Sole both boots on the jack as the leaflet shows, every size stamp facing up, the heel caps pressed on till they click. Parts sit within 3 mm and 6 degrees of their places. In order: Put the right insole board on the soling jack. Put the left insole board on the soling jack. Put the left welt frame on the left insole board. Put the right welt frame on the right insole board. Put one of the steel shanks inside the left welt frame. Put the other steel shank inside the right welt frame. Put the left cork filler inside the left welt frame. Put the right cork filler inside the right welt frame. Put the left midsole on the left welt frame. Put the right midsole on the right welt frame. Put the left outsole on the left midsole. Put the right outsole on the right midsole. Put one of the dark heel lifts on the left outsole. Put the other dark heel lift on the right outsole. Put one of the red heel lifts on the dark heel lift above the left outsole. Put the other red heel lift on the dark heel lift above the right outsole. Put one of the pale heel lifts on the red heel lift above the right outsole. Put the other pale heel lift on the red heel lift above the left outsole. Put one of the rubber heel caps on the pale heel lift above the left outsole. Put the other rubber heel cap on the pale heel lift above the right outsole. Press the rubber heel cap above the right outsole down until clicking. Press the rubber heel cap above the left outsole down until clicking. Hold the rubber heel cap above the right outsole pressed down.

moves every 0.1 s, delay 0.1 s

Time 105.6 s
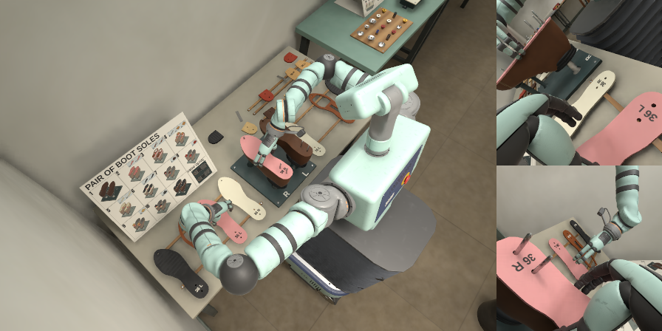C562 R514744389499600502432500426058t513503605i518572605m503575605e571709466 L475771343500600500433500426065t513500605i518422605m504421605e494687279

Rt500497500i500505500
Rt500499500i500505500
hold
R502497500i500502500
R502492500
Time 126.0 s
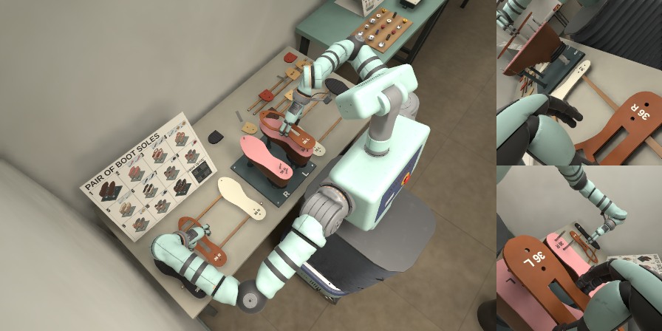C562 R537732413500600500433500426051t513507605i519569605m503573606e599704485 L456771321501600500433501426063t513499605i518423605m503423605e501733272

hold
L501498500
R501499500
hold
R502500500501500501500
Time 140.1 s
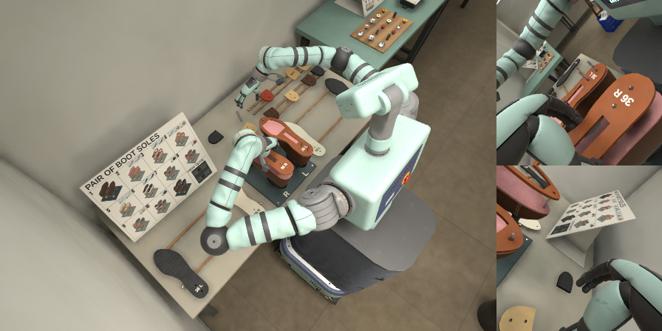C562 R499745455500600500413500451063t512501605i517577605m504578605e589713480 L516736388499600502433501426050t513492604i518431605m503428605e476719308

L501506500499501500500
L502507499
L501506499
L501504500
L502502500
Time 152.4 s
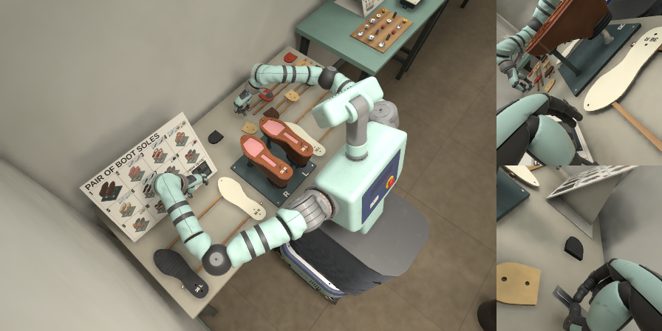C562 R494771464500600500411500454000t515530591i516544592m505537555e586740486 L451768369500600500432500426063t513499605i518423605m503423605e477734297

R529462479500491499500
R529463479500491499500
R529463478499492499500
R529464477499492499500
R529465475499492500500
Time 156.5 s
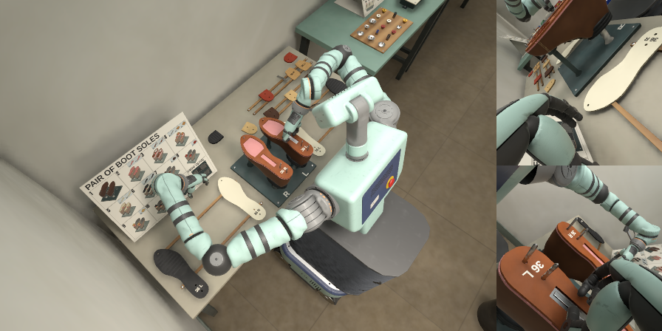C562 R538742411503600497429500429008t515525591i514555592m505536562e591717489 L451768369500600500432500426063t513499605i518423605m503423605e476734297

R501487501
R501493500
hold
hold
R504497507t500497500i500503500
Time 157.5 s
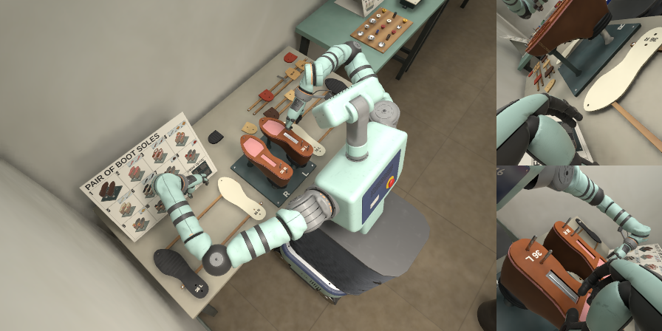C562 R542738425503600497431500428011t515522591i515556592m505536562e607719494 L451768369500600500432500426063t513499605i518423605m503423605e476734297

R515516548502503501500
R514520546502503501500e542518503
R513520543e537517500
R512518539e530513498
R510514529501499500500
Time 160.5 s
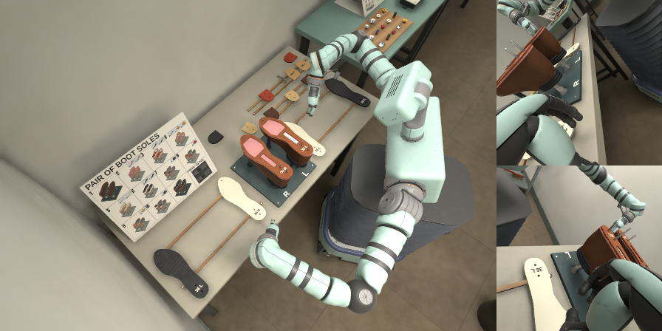C562 R563752449500600500473500404011t515522591i515556592m505536562e615728522 L519769323500600500478500403063t513499605i518423605m503423605e578734272

hold
hold
hold
R499501507500501500500
R497503516500503500500
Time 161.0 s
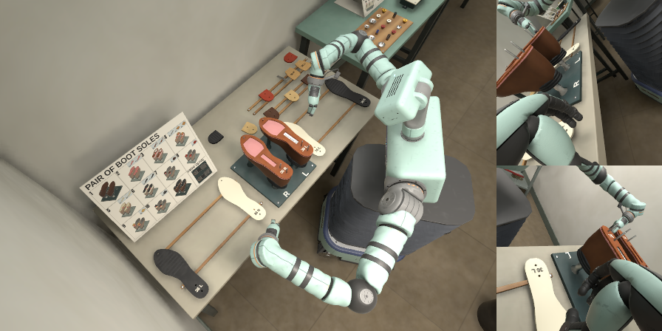C562 R562752450500600500473500404011t515522591i515556592m505536562e616728523 L519768323500600500478500403063t513499605i518423605m503423605e578734272

R493506527499504500500
R490509537499506499500
R487511544499508498500
R486512548499509498500
R486512549498511497500
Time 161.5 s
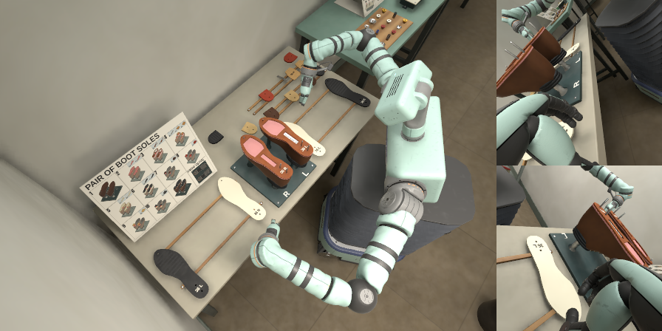C562 R556758471503600497461498408011t515522591i515556592m505536562e626728525 L519768323500600500478500403063t513499605i518423605m503423605e578734272

R486513549498512496500
R486513550498512496500
R485512550498512496500
R485513550498512495500
R485513549498511495500
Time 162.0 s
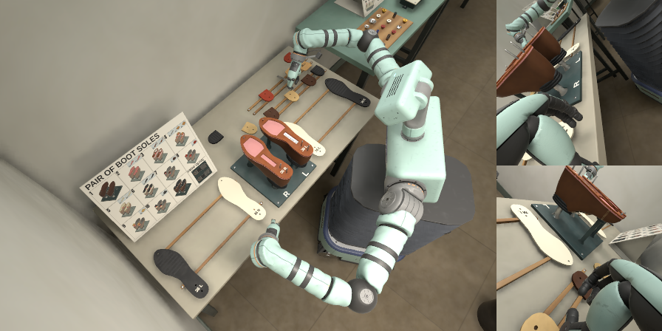C562 R547766498510599490441498419011t515522591i515556592m505536562e627731526 L519768323500600500478500403063t513499605i518423605m503423605e578734272

R485512549499509496500
R485512548499507496500
R486513545499505497500
R488513539500503498500
R492511526500501498500
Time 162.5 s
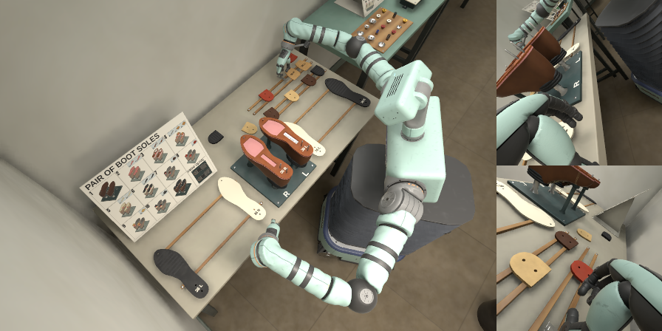C562 R540774524515598484432499427011t515522591i515556592m505536562e614736521 L519768323500600499478499403063t513499605i518423605m503423605e578734272

R496508514
R498504506
hold
hold
hold
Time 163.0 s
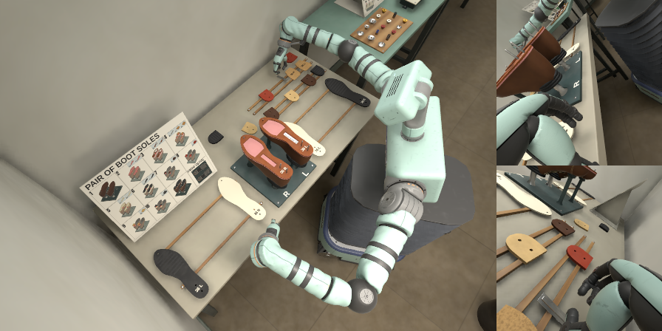C562 R538777528517597484432500427011t515522591i515556592m505536562e608737518 L519768323500600500478499403063t513499605i518423605m503423605e578734272

hold
hold
R501498498
hold
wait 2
R503506498501499500500
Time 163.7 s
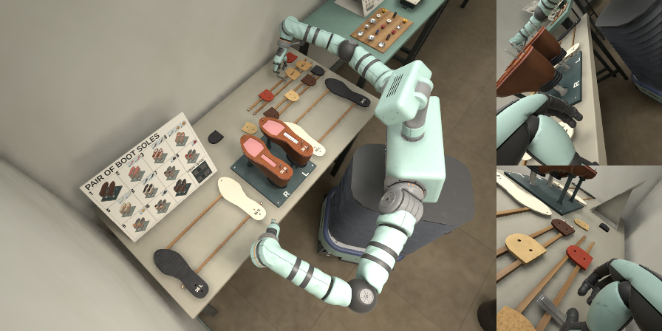C562 R538776527517597485432500427011t515522591i515556592m505536562e608737518 L519768323500600500478500403063t513499605i518423605m503423605e578734272

R505512497
R506515497501499500500
R505516497
R504513497
R503508498
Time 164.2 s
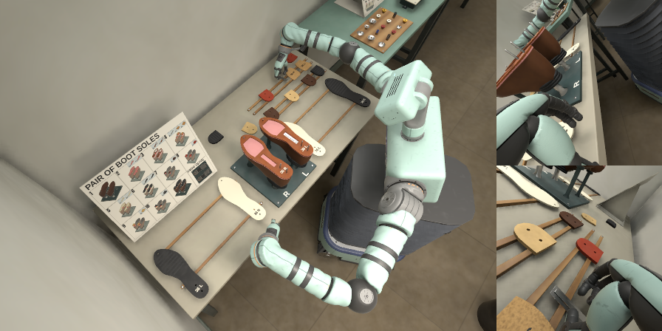C562 R540785526517598486433501426011t515522591i515556592m505536562e611741519 L519768323500600500478500403063t513499605i518423605m503423605e578734272

R502503499
hold
hold
Rt500503500i500497500
Rt500505500i500495500
Ri500495500
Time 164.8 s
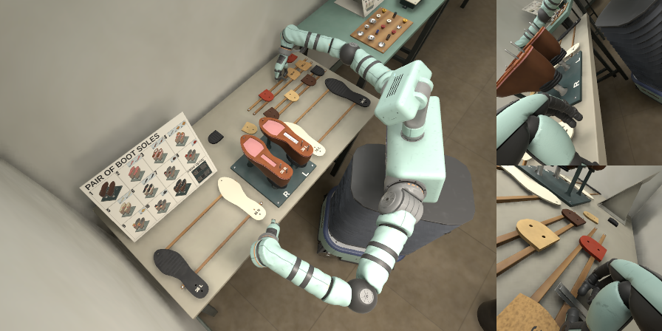C562 R540786526517598486433501426008t515524591i515554592m505536562e611741519 L519768323500600500478500403063t513499605i518423605m503423605e578734272

Ri501495500
Ri501495500
Rt500501500i501495500
Rt500502500i500495500
Rt500503500i500495500
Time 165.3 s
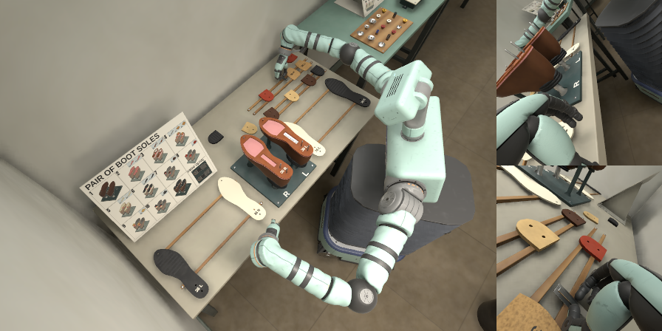C562 R540786526517598486433501426002t515528591i516547592m505536562e611741519 L519768323500600500478500403063t513499605i518423605m503423605e578734272

Rt500501500i500499500
Rt500501498i500498498
Rt501503498i501496497m500500497
hold
Rt501503499i501497499m500500497
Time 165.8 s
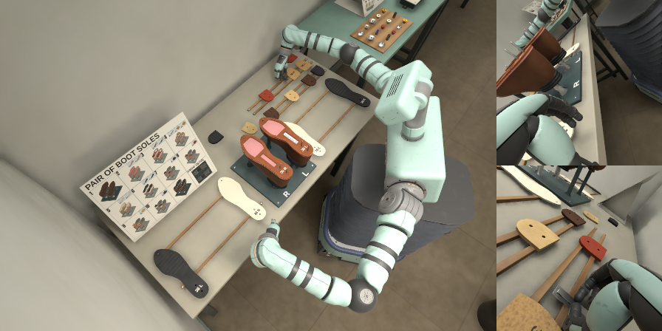C562 R540786526517598486433501426000t515529590i516544591m505536560e611741519 L519768323500600500478500403063t513499605i518423605m503423605e578734272

Rt500503499m500500497
Ri500497499
Rt500504499m500500497
hold
R501498500i501496498m500500498
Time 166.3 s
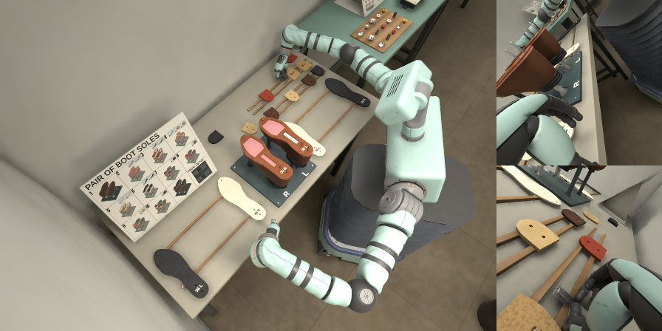C562 R540786526517598486433501426000t515529590i516544591m506537556e611741519 L519768323500600500478500403063t513499605i518423605m503423605e578734272

R501496500m500501498
R501494500
R500490500
R499486499
R499482492
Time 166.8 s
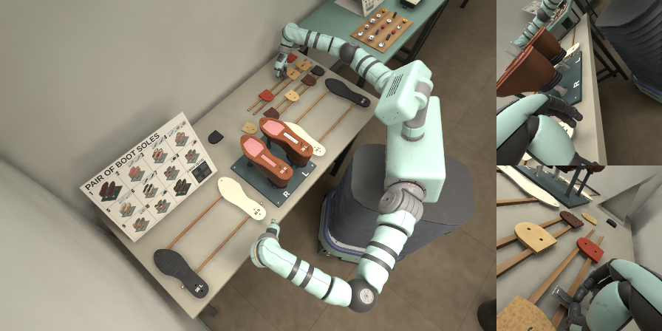C562 R540783526517598486433501426000t515529591i516544591m506538554e611740519 L519768323500600500478500403063t513499605i518423605m503423605e578734272

R498480483500501500500
R496477470500502500500
R495474460501502501500
R495473454501503502500
R494473451500503502500
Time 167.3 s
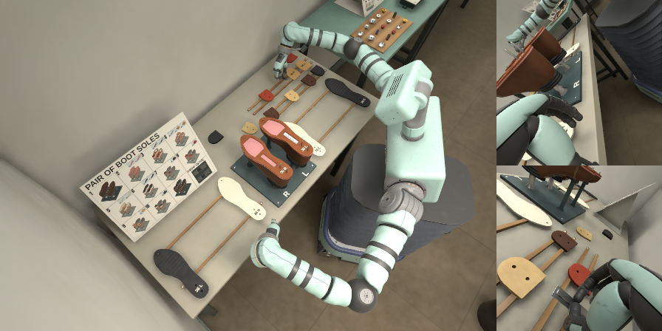C562 R537772512516598488431502428000t515529591i516544591m506538554e615736521 L519768323500600499478499403063t513499605i518423605m503423605e578734272

R494473451500503502500
R493473452500504502500
R493474452501504502500
R494473451501503503500
R494473451501502503500
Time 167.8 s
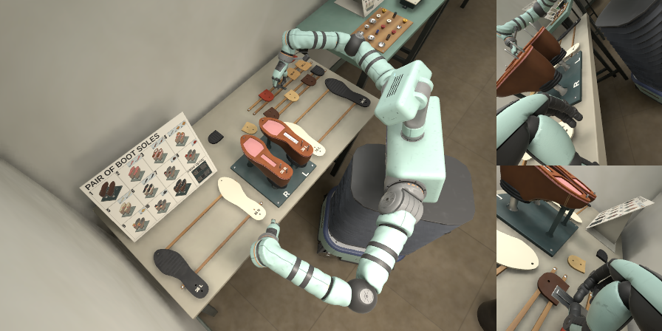C562 R533756482511599490426501433000t515529591i516544591m506538554e613730521 L519768323500600499478499403063t513499605i518423605m503423605e578734272

R494474452501502503500
R494475452501502503500
R494477450501501503500
R493479449501500503500
R493481450501500502500
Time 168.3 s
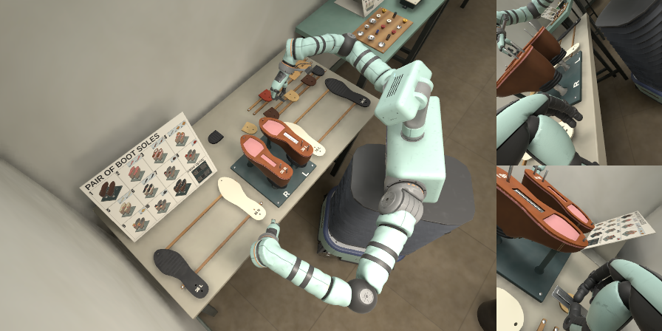C562 R528744455506600492424500435000t515529591i516544591m506538554e599725513 L519768323500600499478499403063t513499605i518423605m503423605e578734272

R493483449501499502500
R493485448501498503500
R493488448502498503500
R493491448502498502500
R492494447501497502500
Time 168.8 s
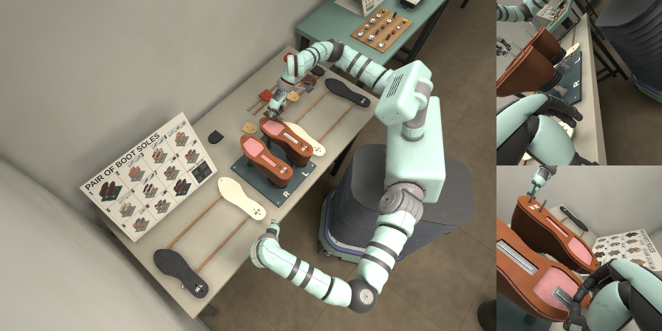C562 R524737429503600496426499433000t515529591i516544591m506538554e585720501 L519768323500600499478499403063t513499605i518423605m503423605e578734272

R492496447501496502500
R492498448501496502500
R492500448501497501500
R492503451501497501500
R493506457500496501500
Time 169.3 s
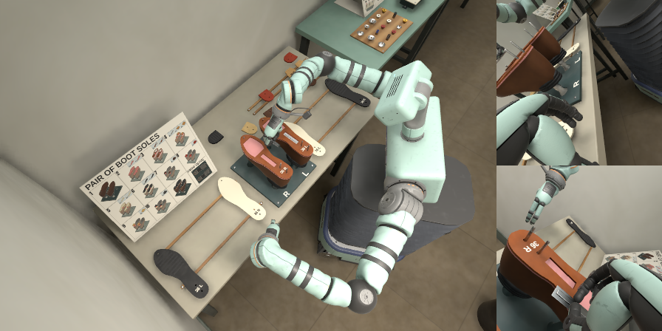C562 R519737396501600500431501428000t515529591i516544591m506538554e570716473 L519768323500600500478500403063t513499605i518423605m503423605e578734272

R495507471500497501500
R497508484
R499504494
R501500499
hold
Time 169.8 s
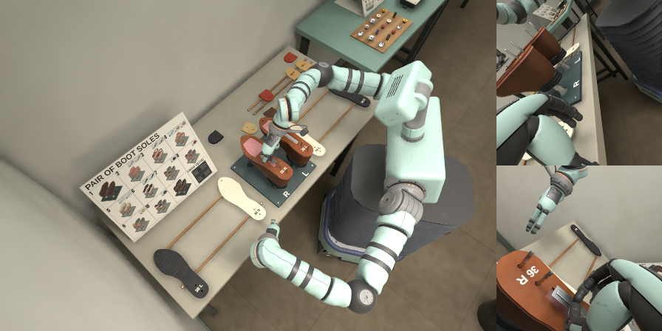C562 R517741387501600500433501426000t515529591i516544591m506538554e568717465 L519768323500600500478500403063t513499605i518423605m503423605e578734272

hold
hold
Rt501504498i500497499
R502499502
R502498503
R501498503t501505498i501496498
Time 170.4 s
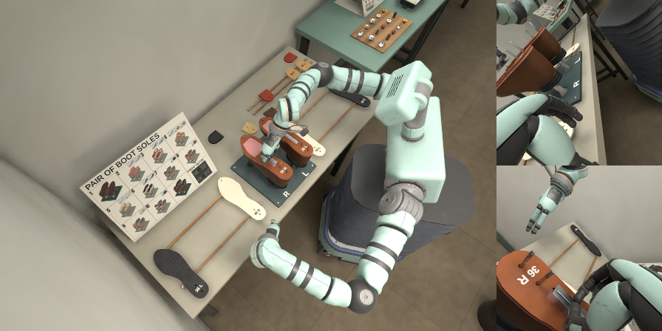C562 R517741387501600500433500426000t515529591i516544592m506537554e568718465 L519768323500600500478500403063t513499605i518423605m503423605e578734272

hold
hold
hold
R501501500499500499500
R501505500498501499500
